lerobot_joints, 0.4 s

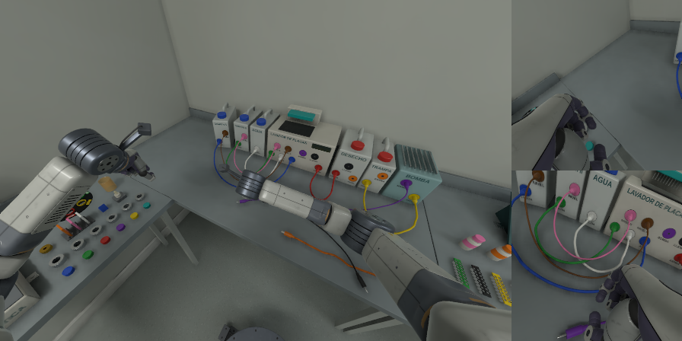R joints 53 13 -69 95 15 -92 100, 582 28 45, 14 26 -96, 89 -46 0, 6, tips 17 32 107, 18 62 108, 6 43 74, -10 40 66, -22 39 60. L joints 36 57 -20 123 40 -99 80, 530 340 196, 20 -21 -96, -74 -67 0, 13, tips 17 -27 106, 17 -67 107, 7 -43 74, -10 -40 66, -21 -39 59. Torso joints 714. Base. Head 0 43. Camera 133 0 581, 73 0 -68, 0 -100 0
{"right_j1.pos": 53.4, "right_j2.pos": 12.6, "right_j3.pos": -69.4, "right_j4.pos": 95.3, "right_j5.pos": 15.2, "right_j6.pos": -92.2, "right_j7.pos": 100.1, "right_grip.pos": 6, "right_thumb_x.pos": 17.4, "right_thumb_y.pos": 31.8, "right_thumb_z.pos": 106.5, "right_index_x.pos": 18.1, "right_index_y.pos": 62.0, "right_index_z.pos": 107.9, "right_middle_x.pos": 6.2, "right_middle_y.pos": 43.1, "right_middle_z.pos": 74.1, "right_ring_x.pos": -9.8, "right_ring_y.pos": 40.1, "right_ring_z.pos": 66.2, "right_little_x.pos": -21.6, "right_little_y.pos": 39.3, "right_little_z.pos": 59.7, "left_j1.pos": 35.6, "left_j2.pos": 57.2, "left_j3.pos": -20.1, "left_j4.pos": 123.3, "left_j5.pos": 39.9, "left_j6.pos": -99.3, "left_j7.pos": 80.3, "left_grip.pos": 13, "left_thumb_x.pos": 17.5, "left_thumb_y.pos": -27.1, "left_thumb_z.pos": 106.0, "left_index_x.pos": 17.3, "left_index_y.pos": -66.7, "left_index_z.pos": 107.3, "left_middle_x.pos": 6.5, "left_middle_y.pos": -43.2, "left_middle_z.pos": 73.8, "left_ring_x.pos": -9.6, "left_ring_y.pos": -40.2, "left_ring_z.pos": 65.9, "left_little_x.pos": -21.3, "left_little_y.pos": -39.1, "left_little_z.pos": 59.4, "t1.pos": 714.4, "forward.pos": 0.0, "left.pos": 0.0, "turn_left.pos": 0.0, "pan.pos": 0.0, "tilt.pos": 43.0}

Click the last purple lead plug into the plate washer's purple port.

{"right_j1.pos": 54.1, "right_j2.pos": 16.8, "right_j3.pos": -70.5, "right_j4.pos": 97.3, "right_j5.pos": 21.0, "right_j6.pos": -81.7, "right_j7.pos": 90.1, "right_grip.pos": 8, "right_thumb_x.pos": 17.4, "right_thumb_y.pos": 30.1, "right_thumb_z.pos": 106.5, "right_index_x.pos": 18.1, "right_index_y.pos": 63.0, "right_index_z.pos": 107.9, "right_middle_x.pos": 6.1, "right_middle_y.pos": 43.1, "right_middle_z.pos": 74.2, "right_ring_x.pos": -9.8, "right_ring_y.pos": 40.1, "right_ring_z.pos": 66.2, "right_little_x.pos": -21.4, "right_little_y.pos": 39.3, "right_little_z.pos": 59.8, "left_j1.pos": 35.5, "left_j2.pos": 57.3, "left_j3.pos": -20.1, "left_j4.pos": 123.3, "left_j5.pos": 39.8, "left_j6.pos": -99.3, "left_j7.pos": 80.3, "left_grip.pos": 13, "left_thumb_x.pos": 17.1, "left_thumb_y.pos": -27.0, "left_thumb_z.pos": 106.1, "left_index_x.pos": 17.1, "left_index_y.pos": -66.5, "left_index_z.pos": 107.3, "left_middle_x.pos": 6.5, "left_middle_y.pos": -43.8, "left_middle_z.pos": 73.4, "left_ring_x.pos": -9.6, "left_ring_y.pos": -40.2, "left_ring_z.pos": 66.0, "left_little_x.pos": -21.2, "left_little_y.pos": -39.1, "left_little_z.pos": 58.8, "t1.pos": 714.6, "forward.pos": -0.1, "left.pos": -0.2, "turn_left.pos": 0.0, "pan.pos": 0.0, "tilt.pos": 43.0}
